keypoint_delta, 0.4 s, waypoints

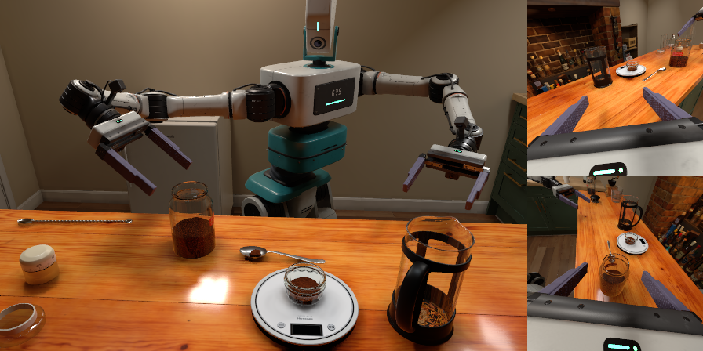R -204 348 752, 76 57 -30, -36 0 -93, 128. L 403 414 790, -59 26 -76, -79 0 62, 128. Camera 524, 0 42 91, 100 0 0

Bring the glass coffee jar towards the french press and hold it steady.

R508518496501500500500500500 L500500500500500500499500500
